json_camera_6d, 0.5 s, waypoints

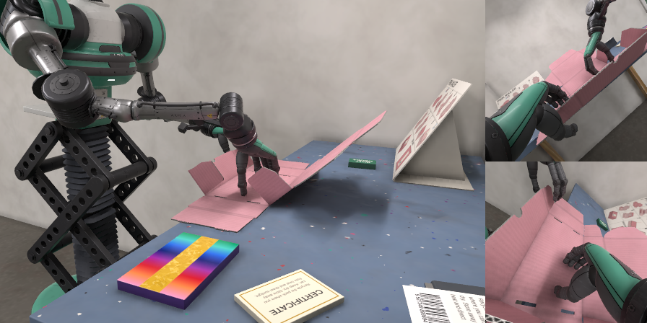R 23 61 924, 0 97 25, 56 -21 80, 51, tips 15 13 124, 21 79 125, 4 80 125, -12 80 122, -27 82 109. L -4 -14 1153, 45 87 -22, -57 46 68, 50, tips 15 -14 124, 21 -79 125, 4 -79 125, -12 -80 122, -28 -82 109. Base. Camera 1089, 1 -97 -25
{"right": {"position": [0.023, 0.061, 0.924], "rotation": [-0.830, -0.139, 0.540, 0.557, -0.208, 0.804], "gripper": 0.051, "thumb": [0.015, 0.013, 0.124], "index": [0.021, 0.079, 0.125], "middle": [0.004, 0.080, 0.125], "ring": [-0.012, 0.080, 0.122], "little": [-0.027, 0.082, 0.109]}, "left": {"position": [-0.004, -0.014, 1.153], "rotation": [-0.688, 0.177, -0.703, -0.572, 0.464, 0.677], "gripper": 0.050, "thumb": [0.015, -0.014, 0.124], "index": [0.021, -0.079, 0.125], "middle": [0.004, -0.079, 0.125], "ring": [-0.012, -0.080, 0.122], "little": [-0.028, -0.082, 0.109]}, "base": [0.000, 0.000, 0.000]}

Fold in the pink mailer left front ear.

{"right": {"position": [0.021, 0.077, 0.927], "rotation": [-0.830, -0.145, 0.539, 0.558, -0.209, 0.803], "gripper": 0.036, "thumb": [0.012, 0.020, 0.124], "index": [0.020, 0.081, 0.126], "middle": [0.004, 0.080, 0.126], "ring": [-0.012, 0.080, 0.122], "little": [-0.027, 0.082, 0.109]}, "left": {"position": [0.042, -0.040, 1.123], "rotation": [-0.722, 0.161, -0.673, -0.591, 0.360, 0.721], "gripper": 0.050, "thumb": [0.015, -0.015, 0.124], "index": [0.021, -0.079, 0.125], "middle": [0.003, -0.079, 0.126], "ring": [-0.012, -0.080, 0.122], "little": [-0.028, -0.082, 0.109]}, "base": [0.000, 0.000, 0.000]}
